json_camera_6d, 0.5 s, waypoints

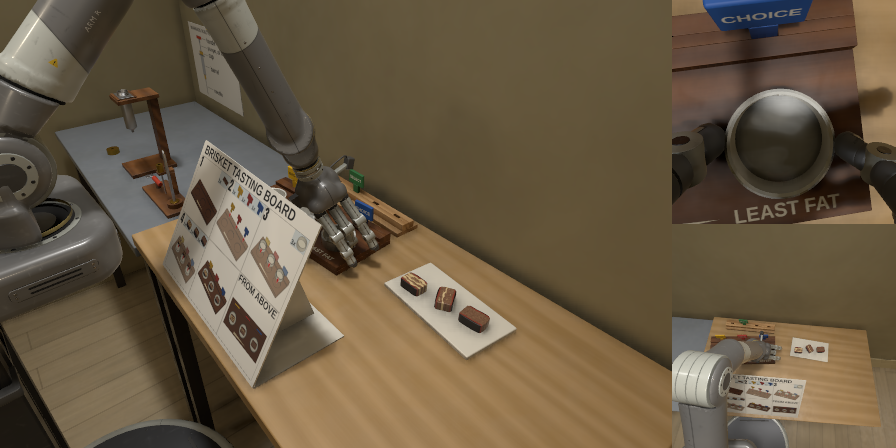R 4 18 1071, 32 70 64, 53 42 -73, 78, tips 0 -54 176, 30 95 177, 0 47 178, -30 95 176. Base. Camera 651, -1 -84 -54
{"arm": {"position": [0.004, 0.018, 1.071], "rotation": [0.782, -0.576, 0.238, 0.534, 0.422, -0.733], "gripper": 0.078, "thumb": [0.000, -0.054, 0.176], "index": [0.030, 0.095, 0.177], "middle": [0.000, 0.047, 0.178], "ring": [-0.030, 0.095, 0.176]}, "base": [0.000, 0.000, 0.000]}

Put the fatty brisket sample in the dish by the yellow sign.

{"arm": {"position": [0.004, -0.001, 1.059], "rotation": [0.787, -0.572, 0.231, 0.526, 0.426, -0.736], "gripper": 0.090, "thumb": [0.000, -0.057, 0.176], "index": [0.030, 0.119, 0.161], "middle": [0.000, 0.056, 0.178], "ring": [-0.030, 0.118, 0.162]}, "base": [0.000, 0.000, 0.001]}
